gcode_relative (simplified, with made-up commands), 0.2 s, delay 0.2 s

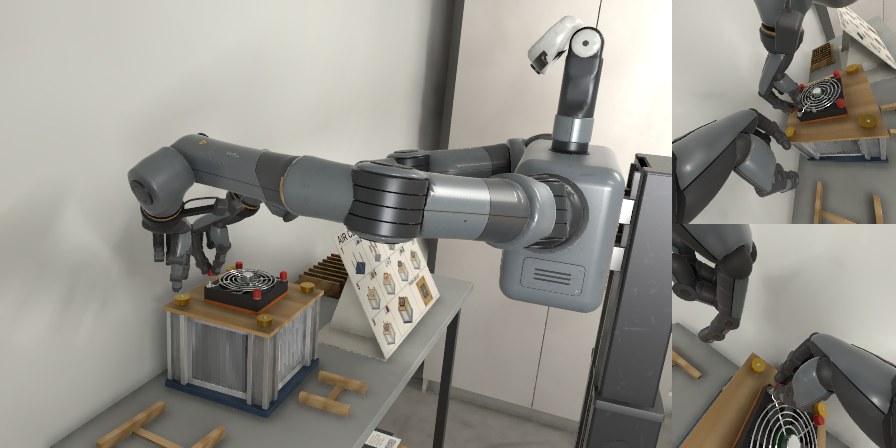R 660 182 249, -1 -1 -100, 100 -7 -1, 4, tips 16 36 123, 24 54 124, 6 58 126, -14 43 56. L 640 321 282, 0 0 -100, -50 87 0, 19, tips 17 -21 124, 26 -71 126, 6 -44 75, -13 -41 66. Base. Camera 62 1182 697, 32 -90 -29, -94 -35 6

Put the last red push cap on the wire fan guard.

T1 G91 G1 X0.0 Y0.0 Z0.0 A0.0 B0.0 C0.0 S0.0
T1 M100 (thumb) 0.0 -2.0 1.0
T1 M100 (index) 0.0 1.0 1.0
T1 M100 (middle) 0.0 1.0 1.0
T2 G91 G1 X0.0 Y0.0 Z0.0 A0.0 B0.0 C0.0 S19.6
